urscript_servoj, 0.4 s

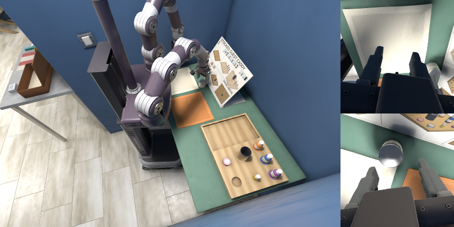R joints -53 55 20 62 -2 37 13, 379 230 87, 8 7 -99, 67 -75 1, 72. L joints 52 -4 44 120 -1 20 40, 212 382 180, 0 1 -100, 100 0 0, 48. Torso joints 764. Base. Camera 194 -629 973, -5 54 -84, 100 -1 -7
servoj([-0.9311, 0.9588, 0.3551, 1.0811, -0.0428, 0.6428, 0.2352]) # right
rq_move(60) # right
servoj([0.8994, -0.0763, 0.7641, 2.0963, -0.0170, 0.3521, 0.6905]) # left
rq_move(124) # left
set_torso([0.764])
set_base([0.000, 0.000, 0.0000])

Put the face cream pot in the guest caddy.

servoj([-0.9522, 1.0507, 0.3199, 0.9927, -0.0372, 0.6676, 0.2352]) # right
servoj([0.8992, -0.0763, 0.7640, 2.0966, -0.0156, 0.3528, 0.6893]) # left
set_base([0.000, 0.000, 0.0001])
